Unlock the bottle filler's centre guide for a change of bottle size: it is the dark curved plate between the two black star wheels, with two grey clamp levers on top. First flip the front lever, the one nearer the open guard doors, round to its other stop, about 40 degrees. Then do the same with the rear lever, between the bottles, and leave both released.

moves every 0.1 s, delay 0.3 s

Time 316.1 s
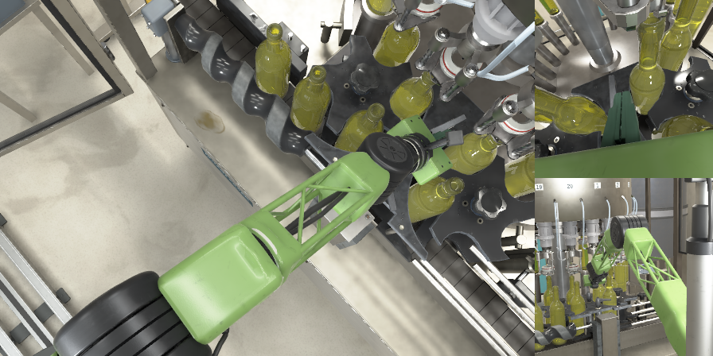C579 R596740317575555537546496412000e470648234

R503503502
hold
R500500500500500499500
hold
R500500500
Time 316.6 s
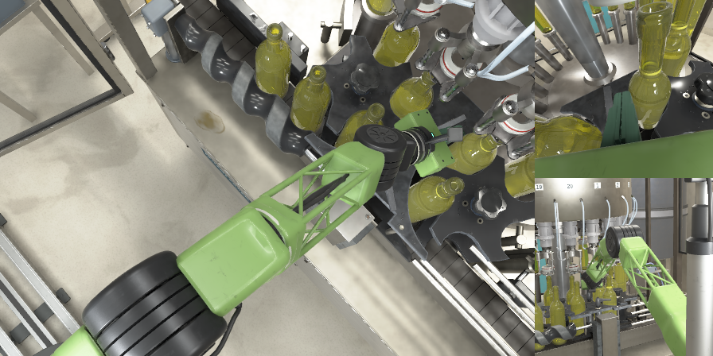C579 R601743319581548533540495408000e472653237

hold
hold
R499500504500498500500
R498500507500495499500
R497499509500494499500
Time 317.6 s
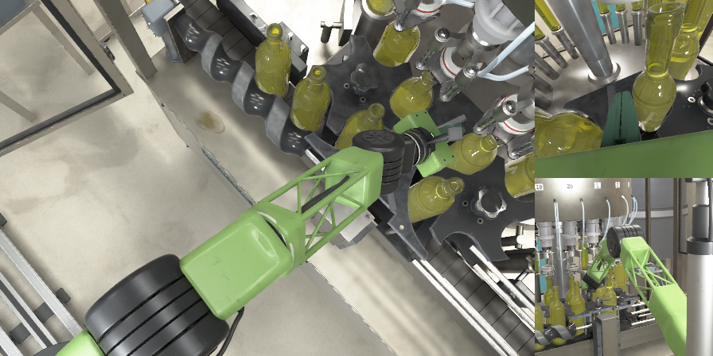C579 R600743321579547540548494412000e473653235

R494498511499494503500
R494499509499495502500
R495500506
R497500504500499501500
hold
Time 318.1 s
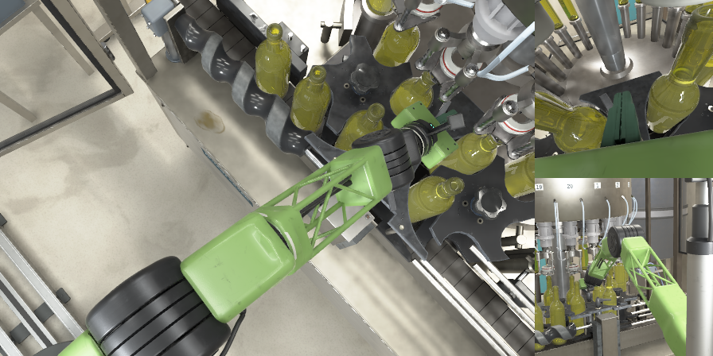C579 R597742328571550550560495420000e473653235

hold
R500495497
R500489492500501500500
R492484486500501501500
R481483482499501502500
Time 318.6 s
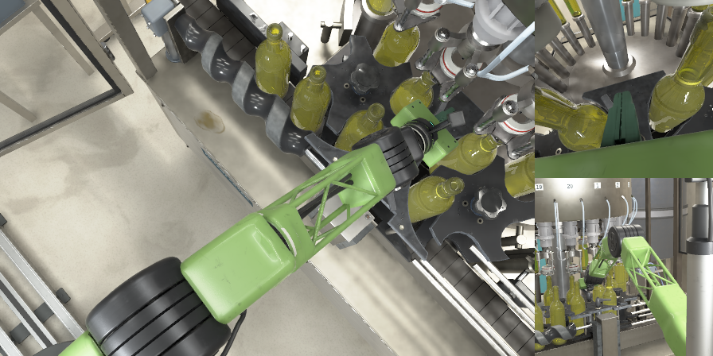C579 R596742329570551551561495421000e473652235

R472481477498501503500
R466482473498501503500
R463484470499501503500
R461486467499502503500
R461486464499503503500
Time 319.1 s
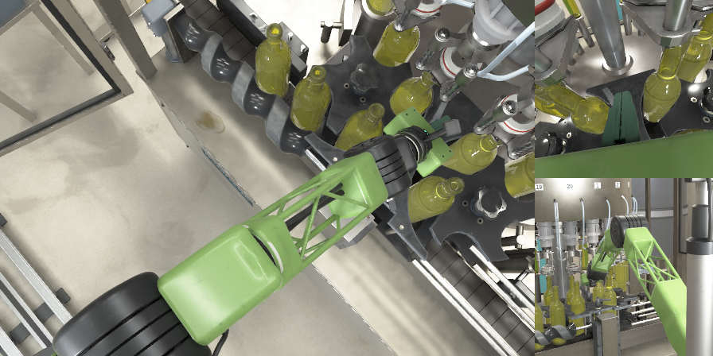C579 R588733320569554549560496420000e465636228

R461486463499503502540
R461487462499503502540
R461488461499503501540
R461489461499503501540
R461489462500503501540
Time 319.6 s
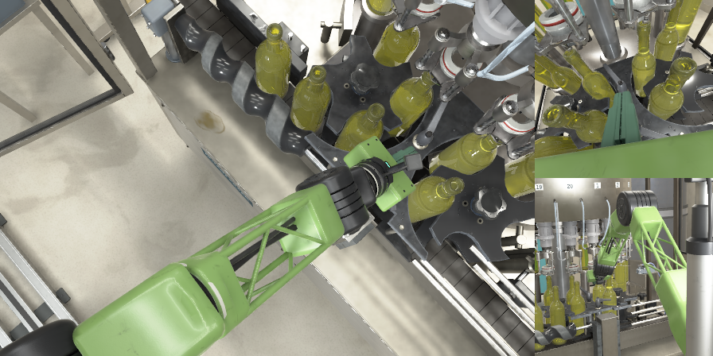C579 R567725301569556545556497418005e450614217

R463490464500503501540
R467492467499502501540
R472493472499502501537
R477494477
R484496485
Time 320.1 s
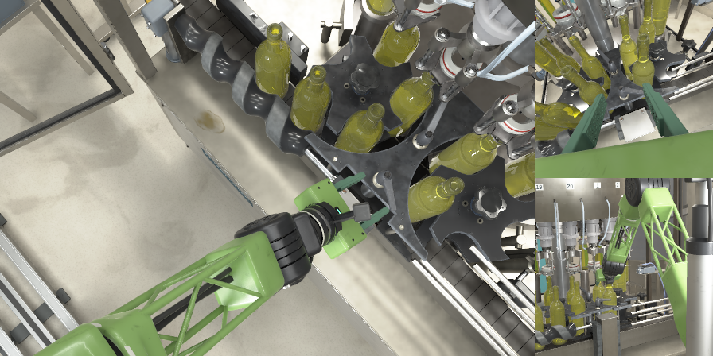C579 R546719281571557542552497415074e436598205

R491499490499501500500
R496499495
hold
hold
hold
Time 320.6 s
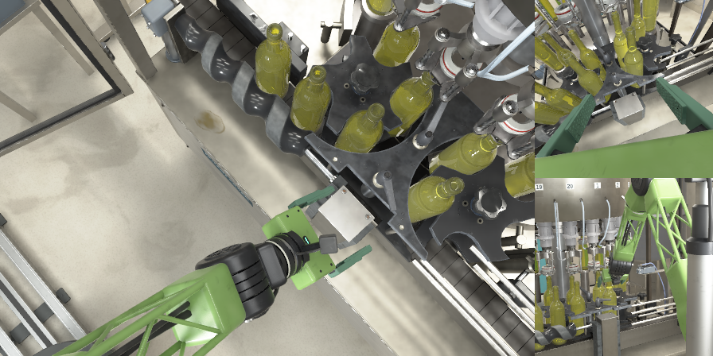C579 R537716272571558540550497414104e430593200

hold
hold
hold
hold
hold
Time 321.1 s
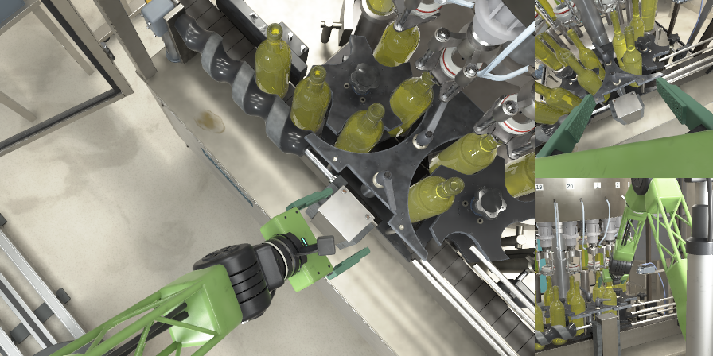C579 R537716272571558539550497414104e430593200

hold
hold
hold
hold
hold
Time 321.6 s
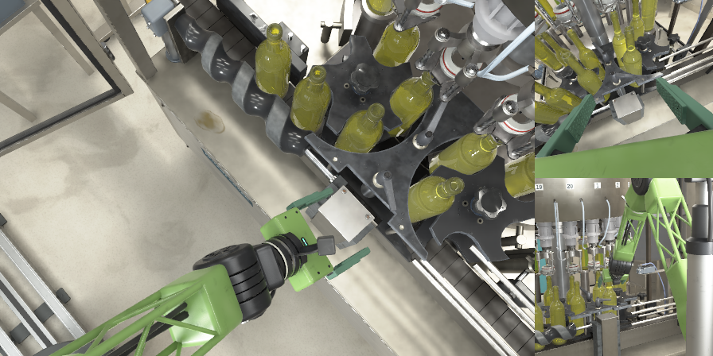C579 R537716272571558539550497414104e430593200

done
